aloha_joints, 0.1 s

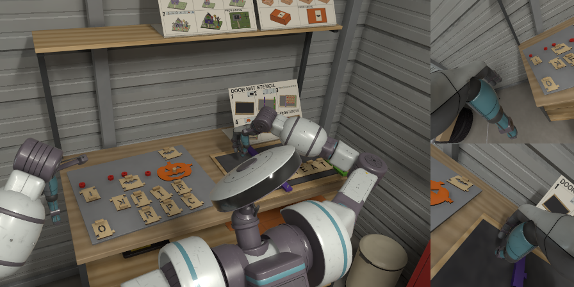R joints 118 66 -70 107 69 -71 38, 793 -356 80, 1 2 -100, 100 6 1, 24, tips 22 36 154, 30 80 155, 6 79 155. L joints 29 85 60 130 90 -110 46, 455 476 303, 0 1 -100, -97 -26 0, 119, tips 21 14 152, 30 -130 154, 6 -130 154. Torso joints 280. Base. Camera -449 439 1021, 75 -40 -53, -44 -90 6
[0.503, 1.488, 1.050, 2.260, 1.573, -1.928, 0.804, 1.00, 0.021, 0.014, 0.152, 0.030, -0.130, 0.154, 0.006, -0.130, 0.154, 2.057, 1.161, -1.230, 1.861, 1.197, -1.240, 0.659, 0.20, 0.022, 0.036, 0.154, 0.030, 0.080, 0.155, 0.006, 0.079, 0.155, 0.280, 0.000, 0.000, 0.000]

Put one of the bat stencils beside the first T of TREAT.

[0.503, 1.487, 1.050, 2.260, 1.573, -1.928, 0.804, 1.00, 0.021, 0.014, 0.152, 0.030, -0.130, 0.154, 0.006, -0.130, 0.154, 2.057, 1.061, -1.226, 1.840, 1.150, -1.280, 0.716, 0.20, 0.021, 0.036, 0.154, 0.030, 0.079, 0.155, 0.006, 0.080, 0.155, 0.280, 0.000, 0.000, 0.000]
